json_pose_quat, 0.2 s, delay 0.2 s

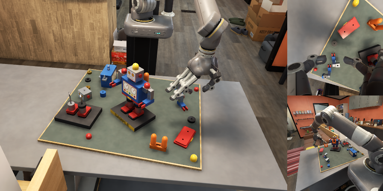R 693 260 180, -1 -1 -100, 33 -94 0, 47, tips 0 -36 158, 30 124 157, 0 34 160, -30 118 163. Base. Camera 1499 43 752, -80 -1 -60, -4 100 5
{"arm": {"position": [0.693, 0.260, 0.180], "rotation": [0.002, 0.986, 0.169, -0.004], "gripper": 0.047, "thumb": [0.000, -0.036, 0.158], "index": [0.030, 0.124, 0.157], "middle": [0.000, 0.034, 0.160], "ring": [-0.030, 0.118, 0.163]}, "base": [0.000, 0.000, 0.000]}

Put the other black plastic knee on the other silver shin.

{"arm": {"position": [0.693, 0.265, 0.081], "rotation": [-0.001, 0.986, 0.164, 0.001], "thumb": [0.000, -0.037, 0.158], "index": [0.030, 0.124, 0.158], "ring": [-0.030, 0.123, 0.158]}, "base": [0.000, 0.000, 0.001]}
